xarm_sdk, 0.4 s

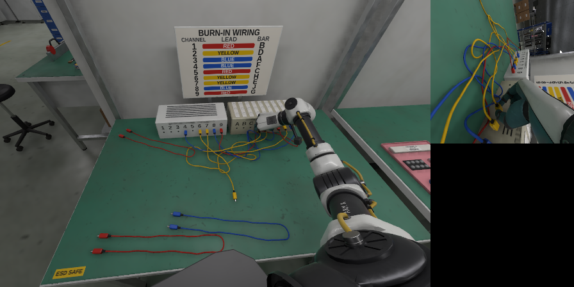R 565 -506 873, 57 -19 -80, 31 95 0, 1, tips 15 36 123, 16 59 125, 7 45 63, -10 43 56, -22 42 51. Base. Head -25 44. Camera 87 -40 1435, 62 -30 -73, -42 -91 2
arm.set_servo_cartesian([564.9, -506.0, 873.4, -179.9, 36.9, 162.1])
arm.set_gripper_position(5)
arm.move_thumb(15.3, 36.3, 123.3)
arm.move_index(16.2, 59.1, 125.0)
arm.move_middle(6.9, 44.5, 63.3)
arm.move_ring(-10.0, 42.7, 56.3)
arm.move_little(-21.5, 41.8, 51.0)
base.move(0.0, 0.0, 0.0)
head.move(-25.0, 44.1)

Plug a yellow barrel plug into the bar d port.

arm.set_servo_cartesian([570.9, -509.6, 873.2, -179.9, 37.3, 166.8])
arm.set_gripper_position(0)
arm.move_thumb(19.1, 67.6, 108.2)
arm.move_index(22.8, 26.5, 107.6)
arm.move_middle(6.9, 44.6, 63.2)
arm.move_ring(-10.8, 42.5, 56.5)
arm.move_little(-21.1, 41.8, 50.9)
base.move(0.0, -0.1, 0.0)
head.move(-24.9, 44.1)
